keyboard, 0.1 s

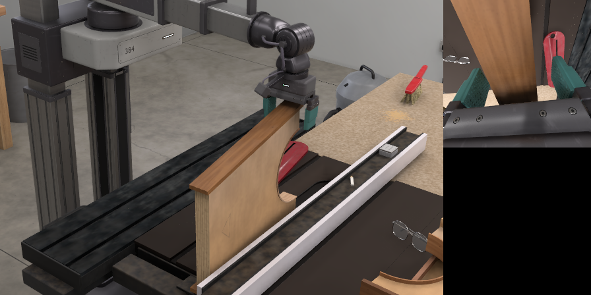R 171 669 1460, 0 100 0, -83 0 56, 94. Camera 955, 1 46 89, 100 -2 0

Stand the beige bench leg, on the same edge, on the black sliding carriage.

> x40
